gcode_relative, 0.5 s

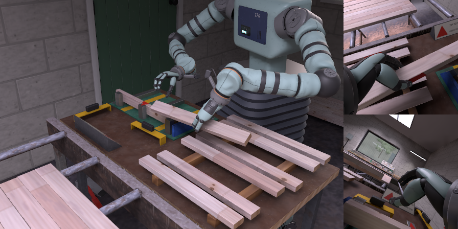R 503 -6 150, 58 47 -66, 71 10 70, 47, tips 12 10 104, 18 69 105, 4 69 105. L 501 281 145, -17 -58 -80, -83 -35 43, 35, tips 15 -14 105, 19 -62 105, 4 -62 105. Base. Camera 1069 1177 705, -41 -80 -45, -89 45 1

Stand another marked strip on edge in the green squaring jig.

T1 G91 G1 X-24.2 Y97.0 Z40.7 A3.7 B-12.1 C6.4 S47.0
T2 G91 G1 X-6.6 Y-86.7 Z24.0 A-5.4 B15.2 C2.8 S20.8
